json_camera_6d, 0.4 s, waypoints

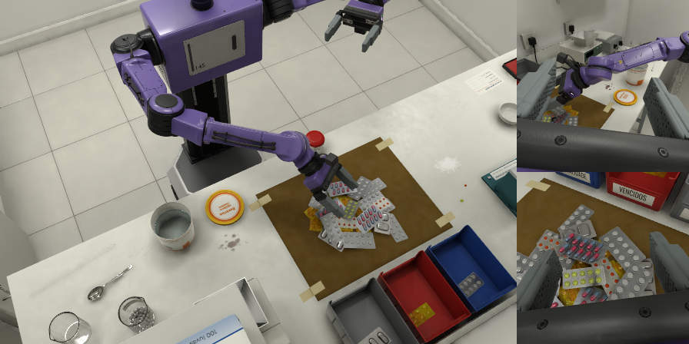R 236 71 1185, 71 66 23, -46 69 -56, 94. L 228 -342 1137, -52 77 -37, -84 -38 39, 94. Camera 1181, 0 -51 -86
{"right": {"position": [0.236, 0.071, 1.185], "rotation": [0.531, -0.297, -0.794, -0.456, 0.690, -0.563], "gripper": 0.094}, "left": {"position": [0.228, -0.342, 1.137], "rotation": [-0.156, -0.514, -0.844, -0.839, -0.382, 0.388], "gripper": 0.094}}

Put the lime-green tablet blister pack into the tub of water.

{"right": {"position": [0.242, 0.060, 1.234], "rotation": [0.605, -0.160, -0.780, -0.465, 0.724, -0.509], "gripper": 0.094}, "left": {"position": [0.228, -0.342, 1.137], "rotation": [-0.156, -0.514, -0.843, -0.839, -0.382, 0.388], "gripper": 0.094}}
